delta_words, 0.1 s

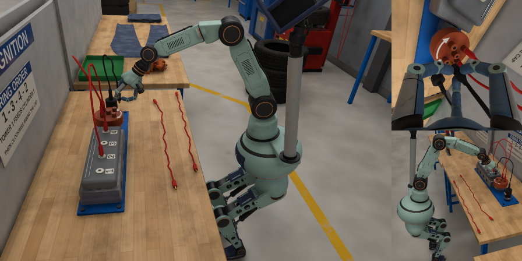R -310 629 1220, -57 81 -11, -81 -58 -7, 15, tips 0 -15 131, 14 7 131, -14 8 131. Base. Camera 834, 3 54 84, 100 -6 0

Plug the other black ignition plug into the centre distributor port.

R left 32 down 6 tipaway 2 ccw 2 tipleft 3 close 15t500502499i489498493m511498493 B500500500
